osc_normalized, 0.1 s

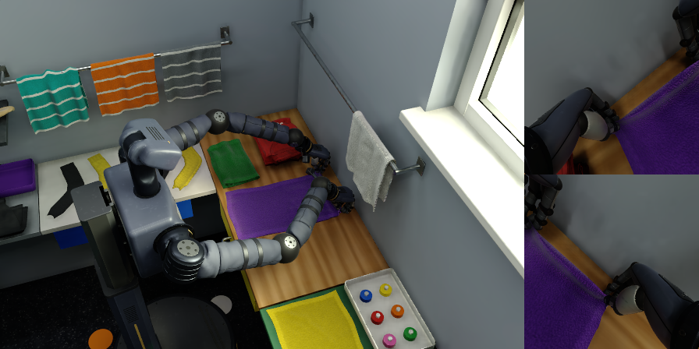R 741 -39 838, 5 1 -100, 100 4 5, 0, tips 15 39 124, 22 52 126, 2 49 126, -13 47 121, -28 49 109. L 771 161 842, 5 -1 -100, -97 24 -5, 0, tips 15 -37 125, 21 -52 126, 4 -52 126, -12 -47 121, -28 -49 109. Base. Camera -101 -1083 2397, 30 62 -73, 90 -44 -1

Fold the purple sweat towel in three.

[-0.034, 0.000, 0.048, 0.002, -0.032, 0.001, 1.00, 0.000, 0.000, 0.000, 0.000, 0.000, 0.000, 0.000, 0.000, 0.000, 0.000, 0.000, 0.000, 0.000, 0.000, 0.000, -0.036, 0.006, 0.044, -0.001, -0.039, 0.000, 1.00, 0.000, 0.000, 0.000, 0.000, 0.000, 0.000, 0.000, 0.000, 0.000, 0.000, 0.000, 0.000, 0.000, 0.000, 0.000, 0.000, 0.000, 0.000]
